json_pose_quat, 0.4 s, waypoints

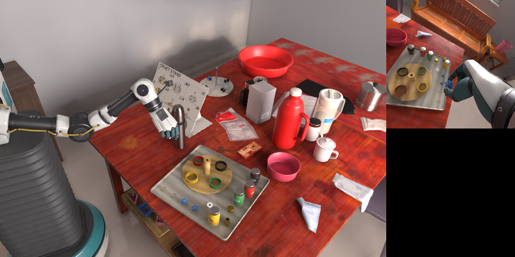R 667 -345 328, 17 11 -98, 30 -95 -5, 10, tips 15 29 124, 16 64 125, 7 44 64, -10 42 58, -22 41 52. Base. Camera 408 -1228 1124, 28 72 -64, 93 -37 0
{"arm": {"position": [0.667, -0.345, 0.328], "rotation": [0.042, -0.983, -0.151, -0.093], "gripper": 0.010, "thumb": [0.015, 0.029, 0.124], "index": [0.016, 0.064, 0.125], "middle": [0.007, 0.044, 0.064], "ring": [-0.010, 0.042, 0.058], "little": [-0.022, 0.041, 0.052]}, "base": [0.000, 0.000, 0.000]}

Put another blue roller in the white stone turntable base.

{"arm": {"position": [0.667, -0.346, 0.327], "rotation": [0.043, -0.983, -0.151, -0.094], "gripper": 0.000, "thumb": [0.016, 0.036, 0.122], "index": [0.016, 0.057, 0.123], "middle": [0.007, 0.045, 0.064], "ring": [-0.011, 0.042, 0.058], "little": [-0.021, 0.040, 0.053]}, "base": [0.003, 0.036, -0.008]}
